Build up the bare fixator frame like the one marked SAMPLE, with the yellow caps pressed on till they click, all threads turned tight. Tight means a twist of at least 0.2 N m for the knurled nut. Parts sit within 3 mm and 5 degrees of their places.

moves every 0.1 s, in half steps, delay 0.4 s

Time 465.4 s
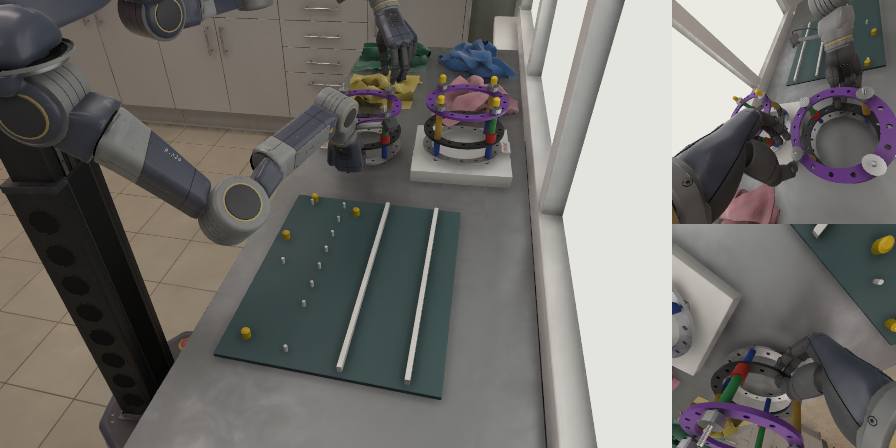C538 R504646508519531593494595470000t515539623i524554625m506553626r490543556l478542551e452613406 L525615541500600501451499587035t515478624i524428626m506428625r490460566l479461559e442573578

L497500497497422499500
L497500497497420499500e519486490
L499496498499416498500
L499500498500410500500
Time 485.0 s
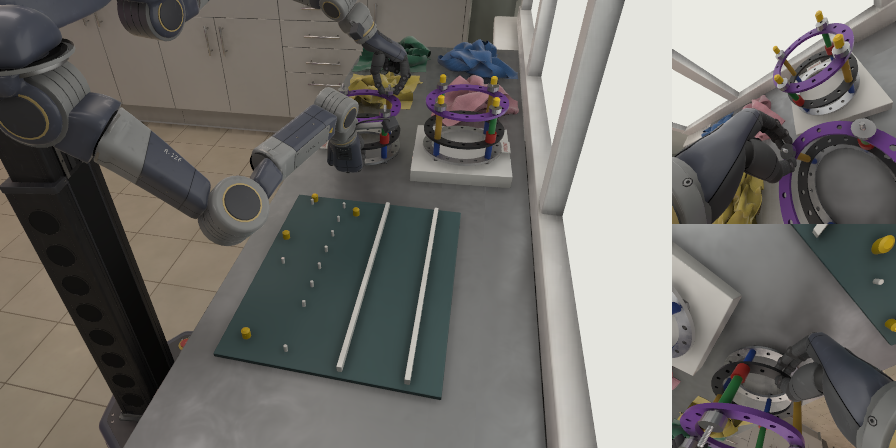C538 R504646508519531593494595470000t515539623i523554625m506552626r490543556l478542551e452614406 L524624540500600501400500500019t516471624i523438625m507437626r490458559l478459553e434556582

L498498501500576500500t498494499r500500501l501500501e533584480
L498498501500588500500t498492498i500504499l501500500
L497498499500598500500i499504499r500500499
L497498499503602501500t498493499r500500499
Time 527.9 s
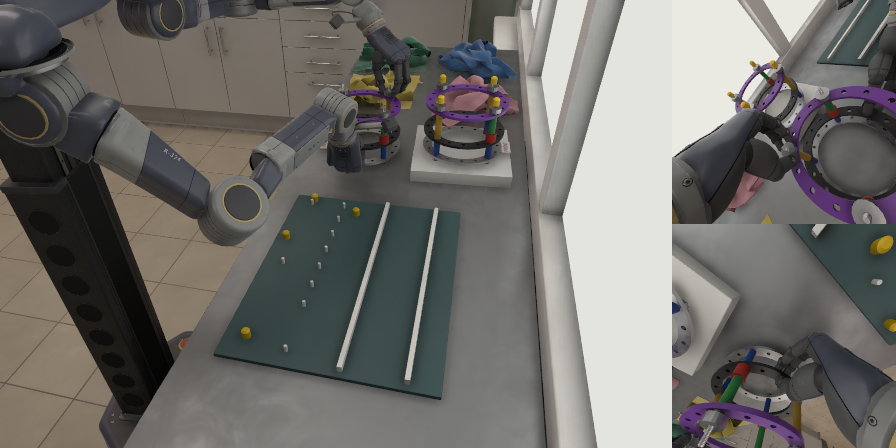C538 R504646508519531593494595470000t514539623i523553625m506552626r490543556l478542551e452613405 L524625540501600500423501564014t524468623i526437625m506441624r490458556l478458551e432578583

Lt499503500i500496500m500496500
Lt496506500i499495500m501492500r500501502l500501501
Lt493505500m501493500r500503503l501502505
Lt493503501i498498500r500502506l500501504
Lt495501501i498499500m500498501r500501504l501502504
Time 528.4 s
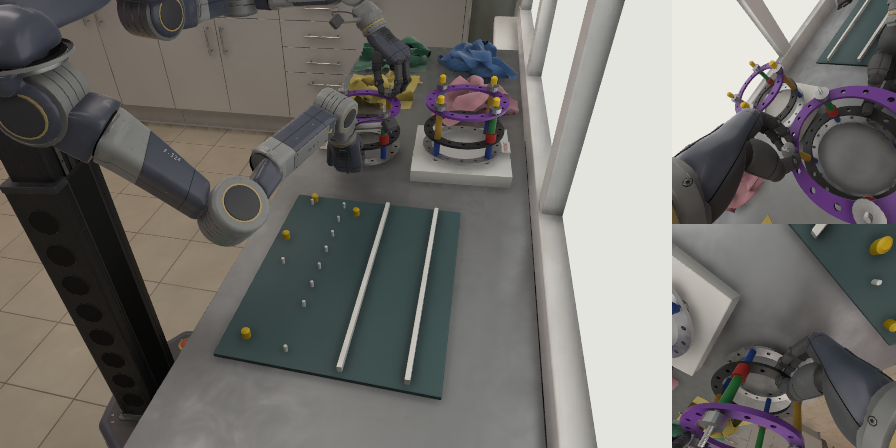C538 R504646507519531593494595470000t514539623i523553625m506552626r490543556l478542551e452614405 L524625540501600500424501565018t525470624i526435626m506439624r490458556l478458551e432578583

Lt497500501i498499500r500500503l500501504
Lt497500500i499500500r500500502l501501504
Lr500500502
Lt497500500r500500502
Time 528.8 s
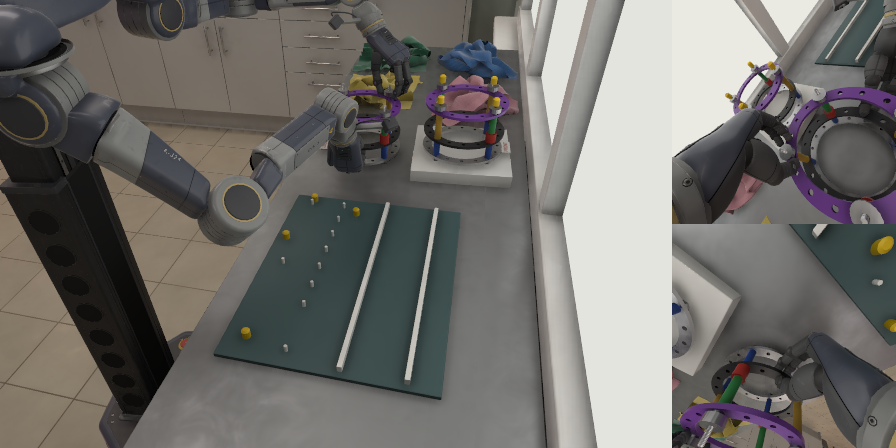C538 R504646508519531593494595470000t514539623i523554625m506552626r490543556l478542551e452613406 L524625540501600500424501565030t519476624i525431625m506431625r490460559l478460554e432578583

Lr500500502
Lt498501500r500500502
Lt499504500i501498500m500498500
L497500499500498500500t499504499
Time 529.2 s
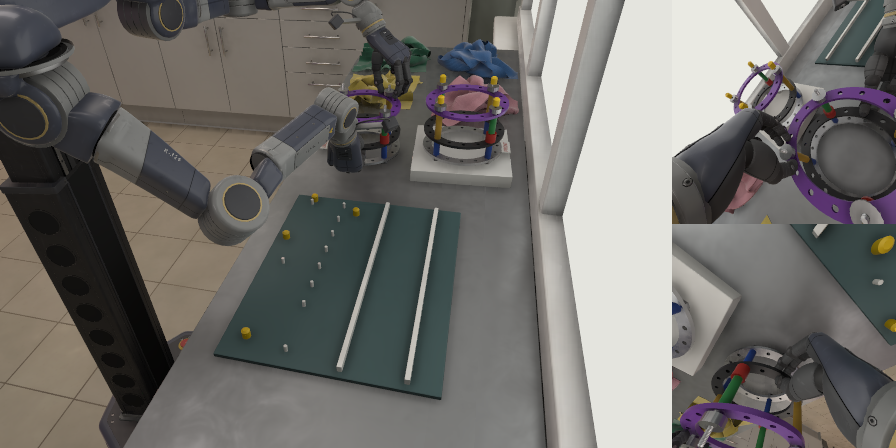C538 R504646508519531593494595470000t514539623i523554625m506552626r490543556l478542551e452613406 L524625540501600500424500565030t516475625i523430625m506430625r490460564l479461559e432578583

L497498499500494500500t499504499m500498500e504488500
L497496499500492500500t500503500i500499500e501488502
L497492499500484500500t501501500
L497490497500472500500t501499501
L497492497500456500500
L497496497500440500500
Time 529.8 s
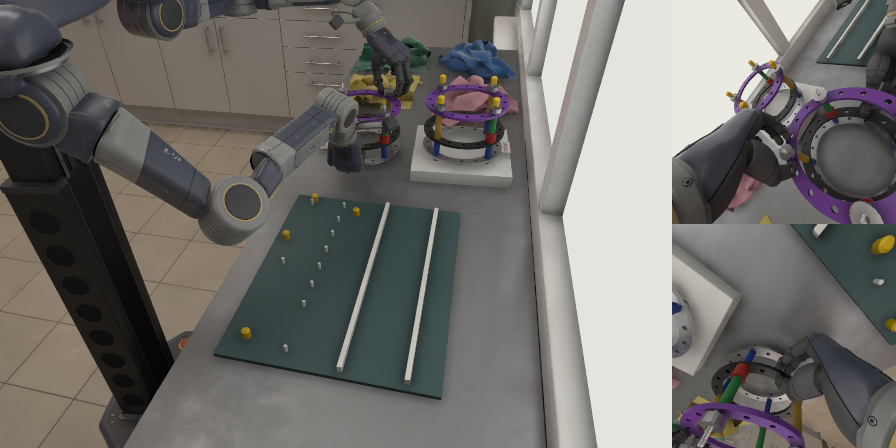C538 R504646508519531593494595470000t514539623i523553625m506552626r490543556l478542551e452613406 L524625540500600500423500563035t514478624i524429625m506429625r490460566l479461559e432577583

L497500497499436498500e504484498
L498502496499448498500
L499502498499464498500
hold
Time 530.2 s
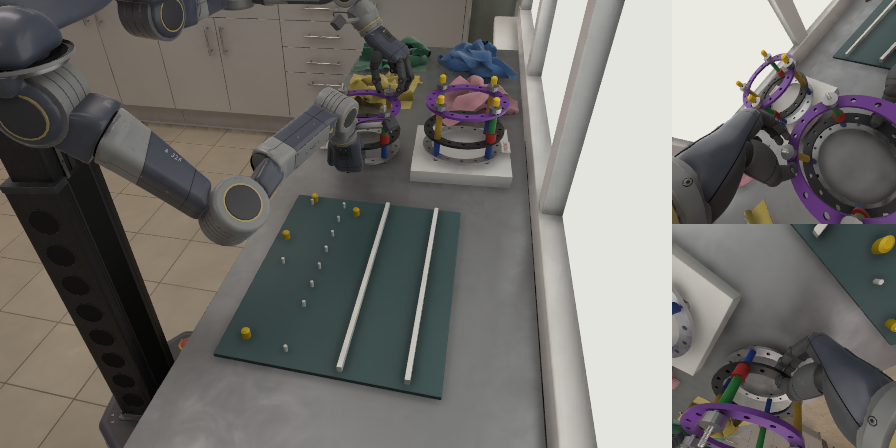C538 R504646508519531593494595470000t514539623i523554625m506552626r490543556l478542551e452614406 L524624540500600500411500545036t514479625i524428625m506428626r490460566l479461559e430573584

L497498497500496500500
hold
hold
hold
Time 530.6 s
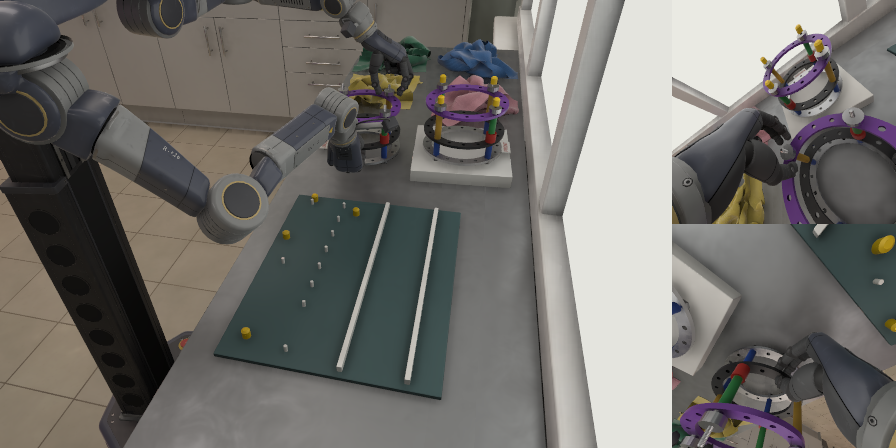C538 R504646508519531593494595470000t514539623i523553625m506552626r490543556l478542551e451613406 L524624540501600500400501508035t515478625i524428625m506428626r490460566l479461559e430570584

Lt500495500i500504500m500504500
Lt500494500i500505500m500505500
Lt500494500i500505500m500505500
Lt500494500i500506500m500506500
Lt500495500i500505500m500505500
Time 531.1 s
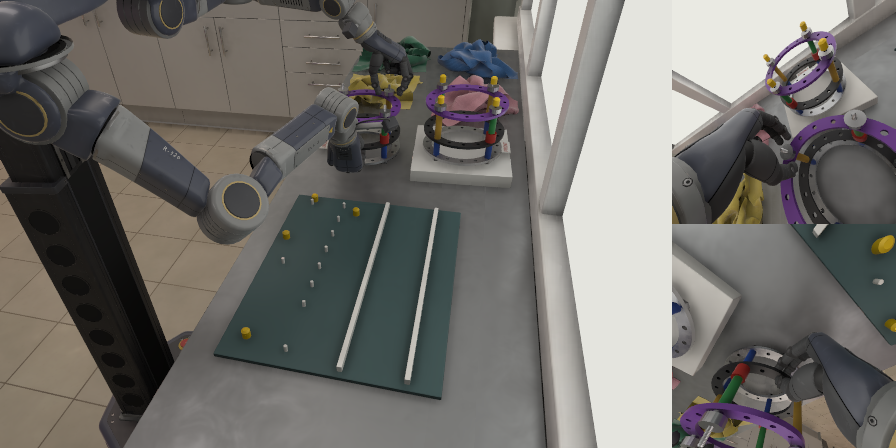C538 R504646508519531593494595470000t514539623i523553625m506552626r490543556l478542551e451613406 L524624540501600500400501506035t515478625i524428625m506428626r490460566l479461559e430570584

Lt500500499i500506500m500506500
Lm500501499
Lt501483495i499506498m500507497r500499499
Lt503468488i498512495m499513493r500500497l500499498
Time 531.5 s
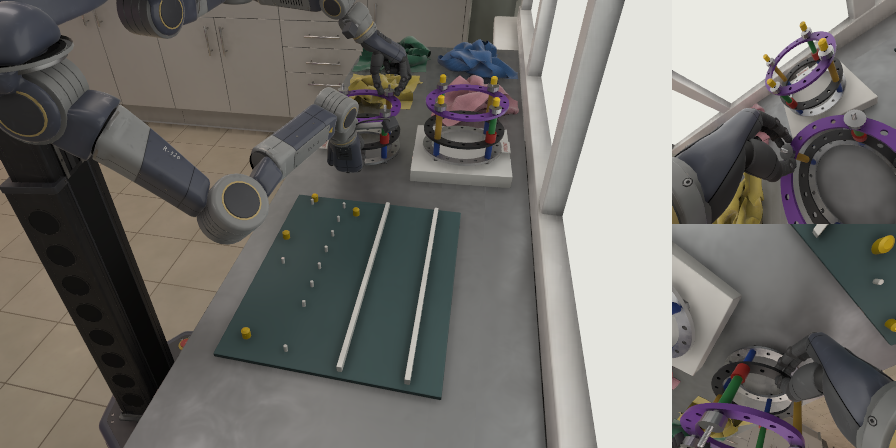C538 R504646508519531593494595470000t514539623i523553625m506552626r490543556l478542551e451613406 L524624540501600500400501506022t515472625i524435626m506435626r490460566l479461559e430570584

Lt505462484i497515493m499516492l501500497
L499498498500502500500t503470489i498512496m499514494r500500497l501500497
L500498500500518500500r500500497l501500497
L500500500500536500500t502468486i497513495m500516493r500500497
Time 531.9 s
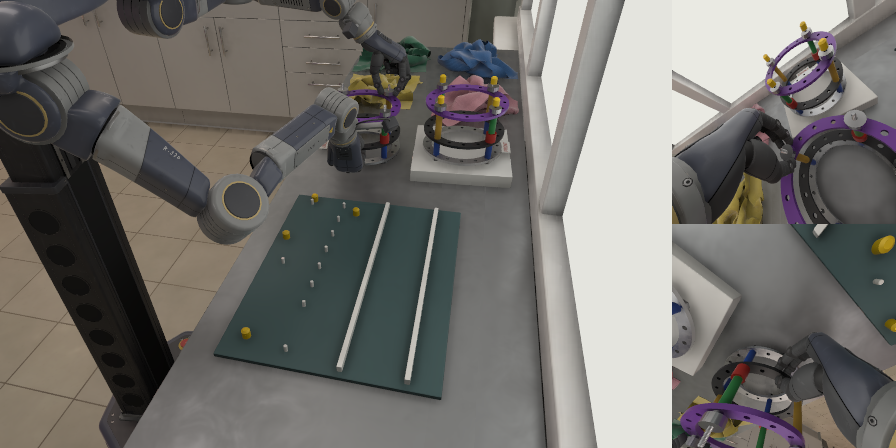C538 R504646508519531593494595470000t514539623i523553625m506552626r490543556l478542551e451613406 L524625540501600500400500507019t515471624i524439625m506437625r490460565l479461559e431570584

L498500501502544499500t502464484i497515494m500518492r500500497l500500498
L497500499502546499500t501461481i497517493m500519491r500500497l500500498
L497500499500546500500t499462481i497518492l500500498
L497500497500546500500i496519492r499499498l500499498e512518493
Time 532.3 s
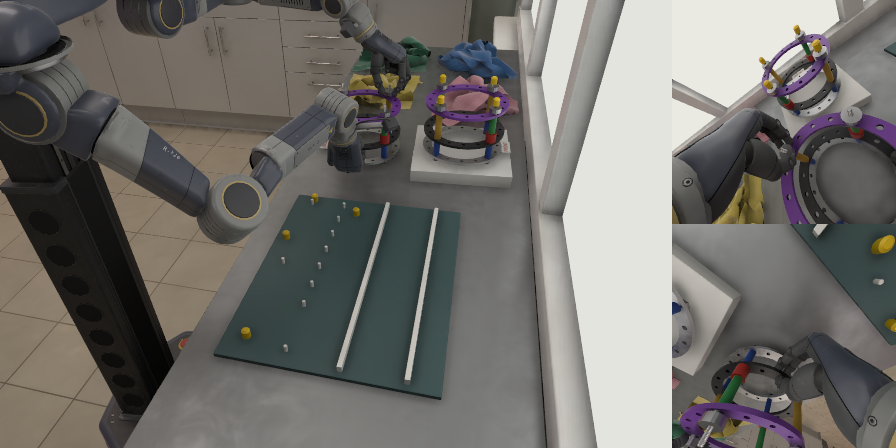C538 R504646508519531593494595470000t515539623i523554625m506552626r490543556l478542551e452613406 L524625540500600500401500516016t517469624i524439625m505437625r490460561l480461555e430571584

L496500495500548500500t497463481m498518491
L495500493500546500500t494463482i496521492l500499499
L494500492500530500500t492463482i497521491m498516492r500499499l500499499
Lt490464482m499514493
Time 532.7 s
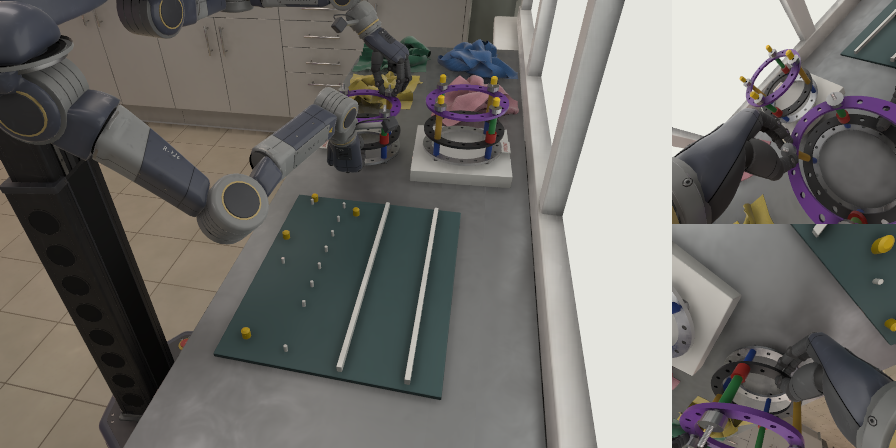C538 R504646508519531593494595470000t514539623i523553625m506552626r490543556l478542551e451613406 L524625541501600500412500548015t522468624i525437625m507438625r491460558l479461553e430575584

hold
Lt488464482m501514493r500498499l500499500
Rt504526488 L497498499500500500500
Lt487465482i495520492
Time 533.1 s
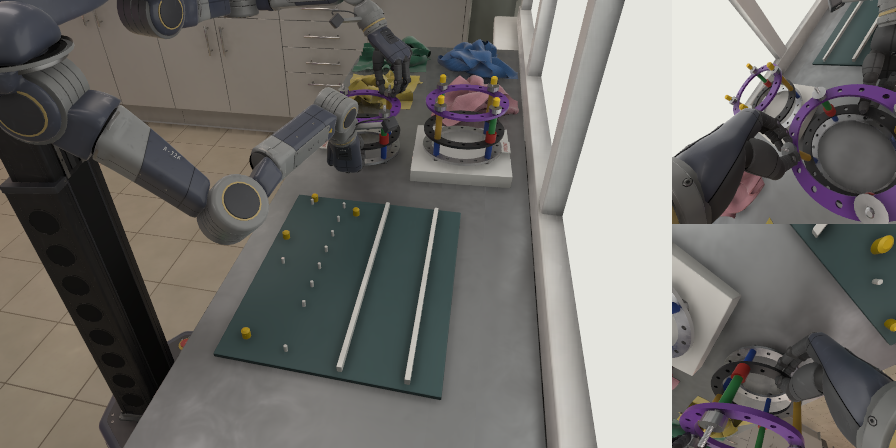C538 R504646508519531593494595470000t514539623i523553625m506552626r490543556l478542551e451613406 L524625540501600500427501568013t525467624i525437625m505441624r490459557l478459551e432579582

L497498497
Lt486464482
L497498499500500500500
hold
hold
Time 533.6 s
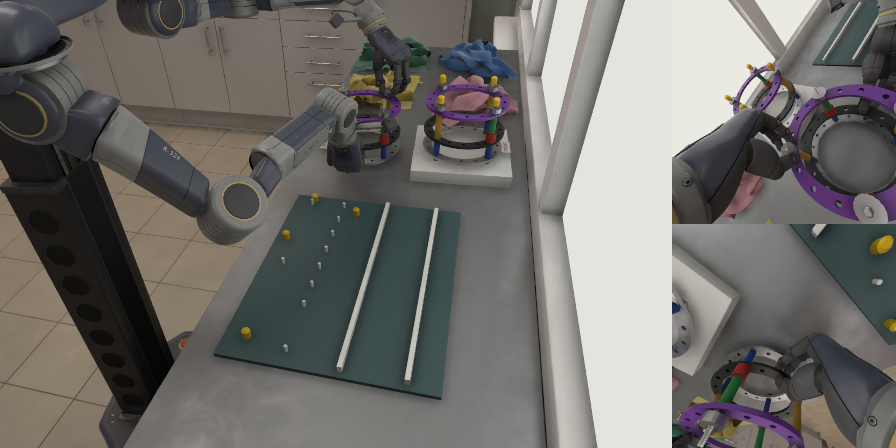C538 R504646508519531593494595470000t515539623i523553625m506552626r490543556l478542551e451613406 L524625540501600500427501568013t524467624i526437625m506440624r490457556l478458551e432579582

hold
hold
Lt493481493i497511497m500508497
Lt501500500i500501500m500501500
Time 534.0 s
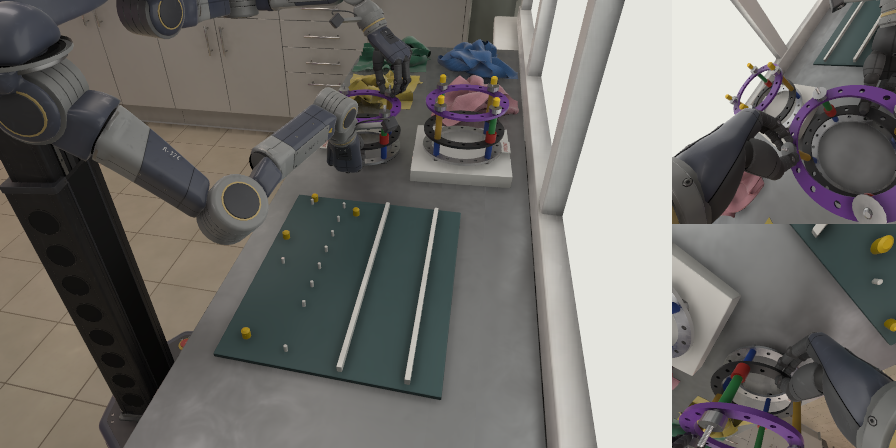C538 R504646508519531593494595470000t515539623i523553625m506552626r490543556l478542551e451613406 L524625540501600500426501567014t523467624i526437625m506439625r490457556l478458551e432579582

Lt500501500i500499500m500499500
Lt500502500i500498500m500497500
Lt499503500i500497500m500496500
Lt497507500i500494500m500493500r500501502l500501501
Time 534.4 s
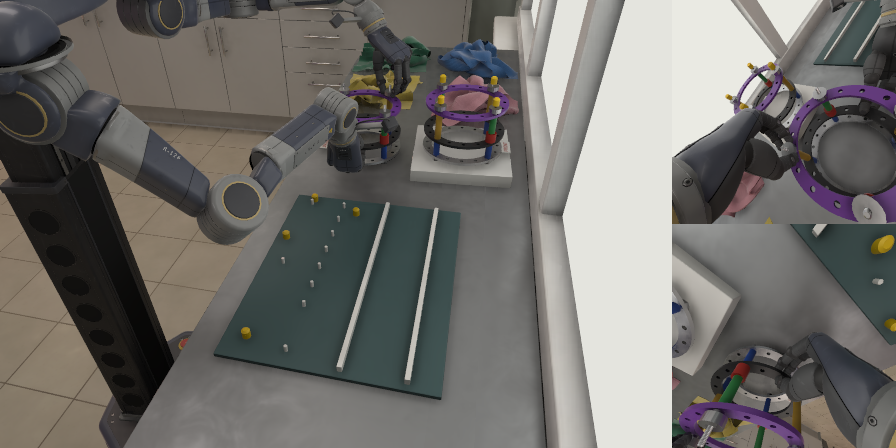C538 R504646508519531593494595470000t515539623i523554625m506552626r490543556l478542551e451613406 L524625540501600500426501567015t522467624i525437625m506439625r490457556l478458551e432579582

Lt494507500i499495500m501493500r500503503l500500503
Lt494504500i498499500m501496500r500502506l500501504
Lt495501500m501499500r500501504l501503504
Ll501502505
